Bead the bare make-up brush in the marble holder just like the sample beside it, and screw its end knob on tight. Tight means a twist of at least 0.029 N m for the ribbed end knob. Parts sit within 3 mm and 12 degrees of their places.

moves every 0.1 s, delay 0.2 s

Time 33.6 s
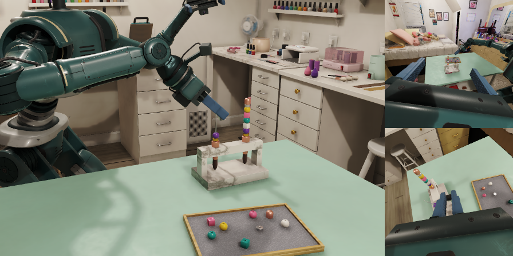C518 R518568482571568519526500403014e414542435 L513512625516510402403522486110e455562684

R491493517500497500500
R496496508
hold
hold
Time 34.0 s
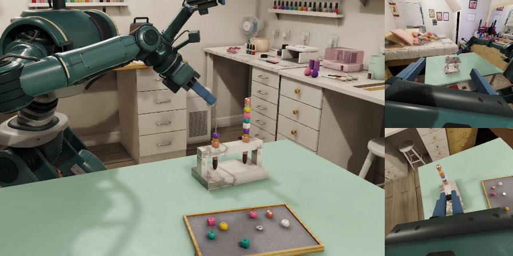C518 R512563492570568523532500405014e415541435 L513512625516510402403522486110e455562685

hold
R504501503
R509502505
R510503505
R509504505
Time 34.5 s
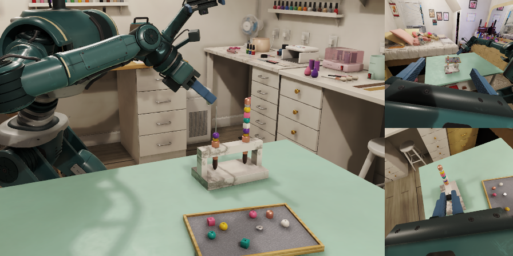C518 R513563493570568523532500405014e416541435 L513511625516510402403522486110e455562685

R506505504
R503506502
R501508500
R500511499
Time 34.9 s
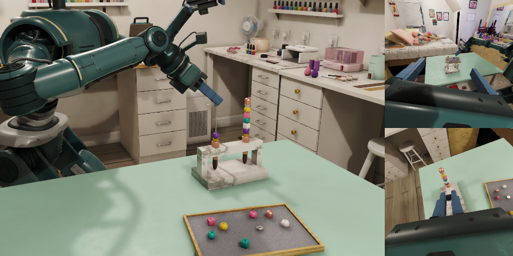C518 R517565495570568523532500405014e421543437 L513512625516510402403522486110e455562685

R500517499
R500522500
R500526500
R500526500
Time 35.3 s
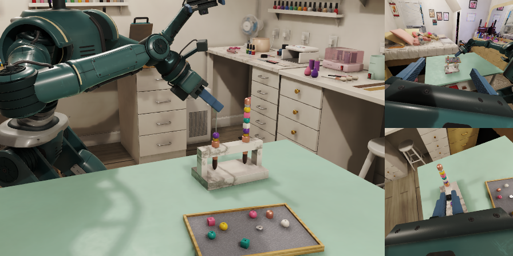C518 R517570495570568523532500405014e420544437 L513512625516510402403522486110e455562685

R500521499
R500513499
R500506500
hold
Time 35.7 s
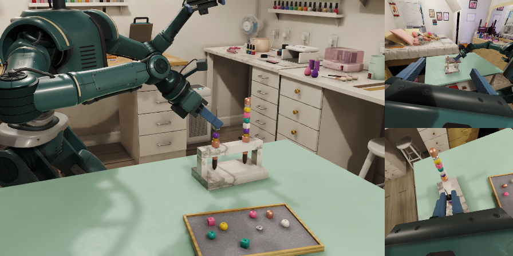C518 R517581495570568523532500405014e419547437 L513512625516510402403522486110e455562685

hold
hold
R501500500500500500511
hold
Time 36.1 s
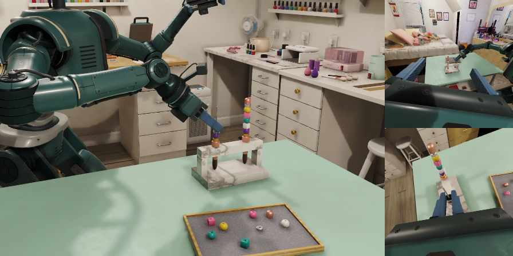C518 R517582495570568523532500405014e419547437 L513511625516510402403522486110e455562685

hold
R500500500
R497498499
R492495497
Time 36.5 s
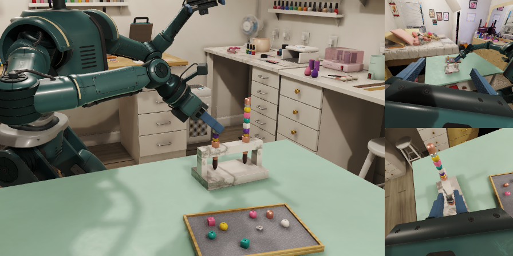C518 R517582495570568523532500405025e419547437 L513512625516510402403522486110e455562685

R485491493
R479488489500501500500
R480493480500505500500
R488503471500509501500
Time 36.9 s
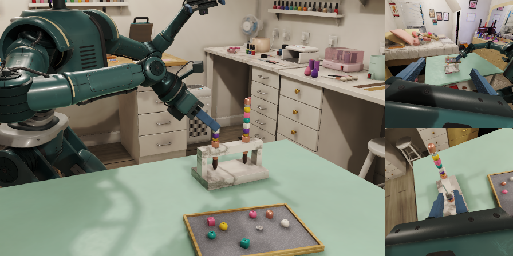C518 R513580493570568523532500405025e415545436 L513512625516510402403522486110e455562685

R494513462500512501500
R498519455501515501500
R499521451501517501500
R499523449500518501500
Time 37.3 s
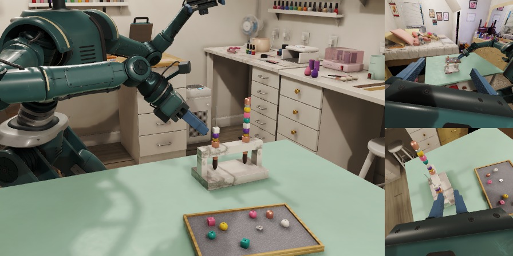C518 R507581481572568515520500402025e404541434 L513512625516510402403522486110e455562685

R499523449500518501500
R499523448500518502500
R498522449500517502500
R498523449500518501500
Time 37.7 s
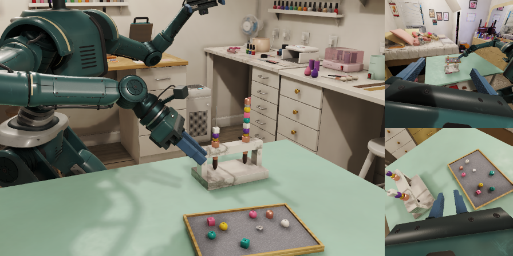C518 R507591459572569496494501400025e399539434 L513512625516510402403522486110e455562685

R498522452500517501500
R498520456500516501500
R498515464500513501500
R499510476499509500500
